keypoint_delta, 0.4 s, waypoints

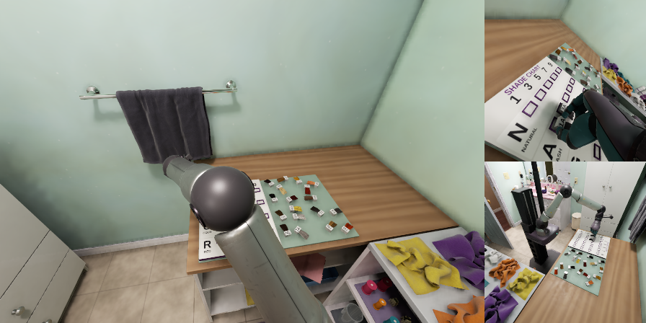R -98 580 494, 1 100 0, 99 -1 16, 9, tips 15 30 124, 16 63 125, 6 45 63, -10 43 56, -22 42 51. Base. Camera 639, 0 61 79, 100 0 0

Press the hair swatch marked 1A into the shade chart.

R501505500508500501491500498t501513496i502487496m500500500r500500500l500500500 B500500500
